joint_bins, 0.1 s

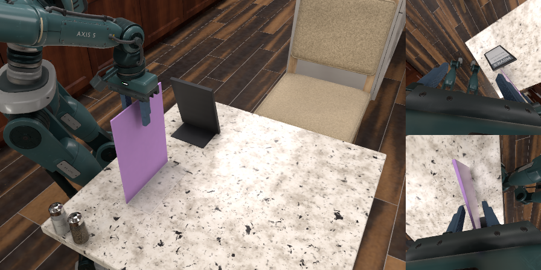R joints 34 115 -49 139 94 -66 167, 243 -386 226, 1 1 -100, -70 71 0, 40. L joints 114 5 -90 75 -67 98 -109, 449 -34 418, 0 0 -100, 0 -100 0, 110. Torso joints 414. Camera 200 -1150 769, 20 75 -62, 96 -26 -1

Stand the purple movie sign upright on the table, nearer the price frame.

128 128 128 128 128 128 128 107 128 128 128 128 128 128 128 255 128
